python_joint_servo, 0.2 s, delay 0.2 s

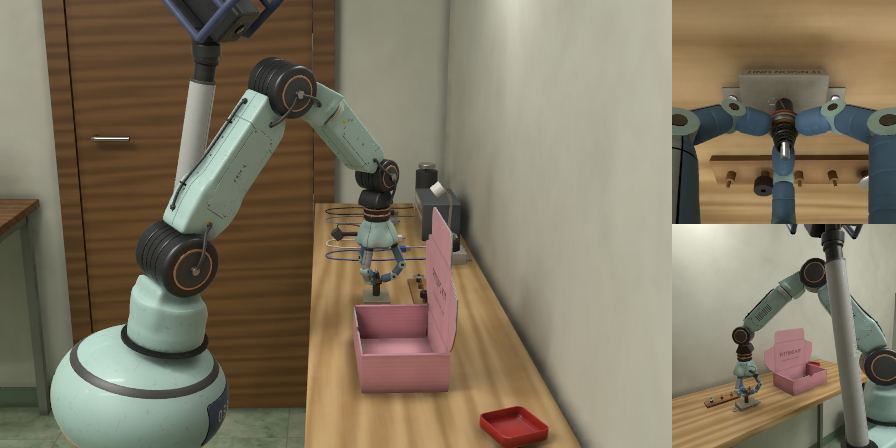R joints -46 22 104 -11 46 -13, 321 345 50, 1 1 -100, 40 92 1, 21, tips 0 -19 132, 16 9 132, -15 8 132. Torso joints 162. Base. Camera 394 -1421 681, -9 96 -27, 100 9 0
arm.servo_j([-0.802, 0.382, 1.818, -0.194, 0.801, -0.232])
arm.gripper.move(0.021)
arm.move_thumb(0.000, -0.019, 0.132)
arm.move_index(0.016, 0.009, 0.132)
arm.move_middle(-0.015, 0.008, 0.132)
torso.move(0.162)
base.move(0.000, 0.000, 0.000)

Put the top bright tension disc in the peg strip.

arm.servo_j([-0.806, 0.358, 1.808, -0.189, 0.835, -0.236])
arm.gripper.move(0.006)
arm.move_thumb(0.000, -0.017, 0.130)
arm.move_index(0.012, 0.007, 0.130)
arm.move_middle(-0.012, 0.007, 0.131)
